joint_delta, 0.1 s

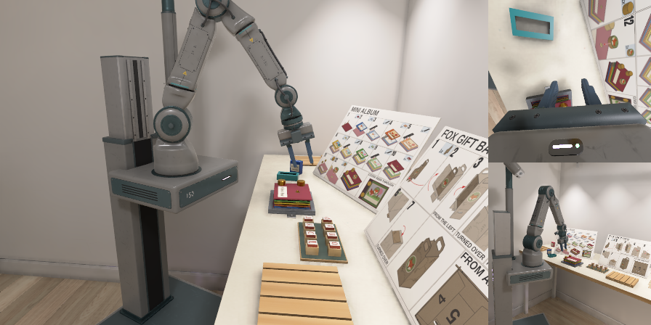R joints -35 15 -4 132 4 17 91, 421 219 98, 24 15 -96, 86 42 28, 44. Torso joints 479. Base. Camera 791 -773 370, -50 83 -26, 86 52 0

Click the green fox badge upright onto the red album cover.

R440503510485513448541500
